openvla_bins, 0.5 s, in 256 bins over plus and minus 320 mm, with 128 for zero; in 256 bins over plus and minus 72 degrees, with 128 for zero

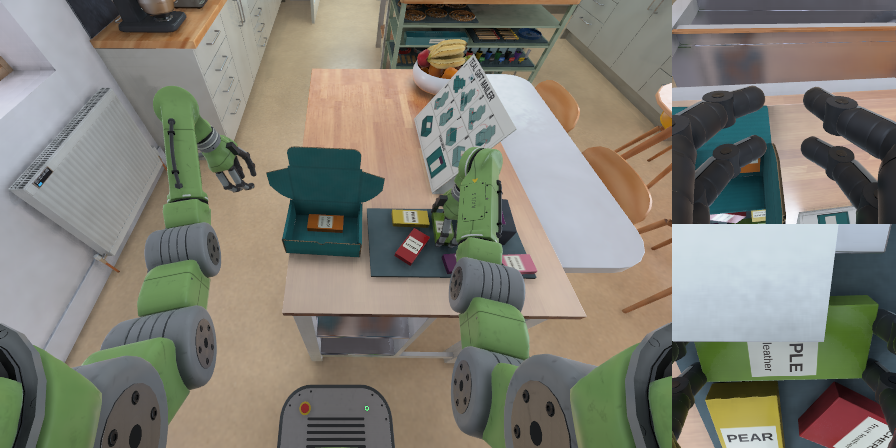R 323 9 851, -4 57 82, -9 82 -57, 104, tips 18 -61 147, 18 59 147, -18 59 147, -18 -60 147. L -254 -125 787, 28 44 85, 0 -89 46, 23, tips 19 19 146, 18 -20 147, -18 -20 147, -18 20 147. Base. Head 0 55. Camera 731, 0 -57 -82

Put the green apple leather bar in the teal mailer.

123 115 110 128 128 128 180 128 128 128 128 128 128 128 128 128 128 128 128 128 128 128 128 128 128 47 128 128 128 128 128 128 128 128 128 128 128 128 128 128 128 128 128
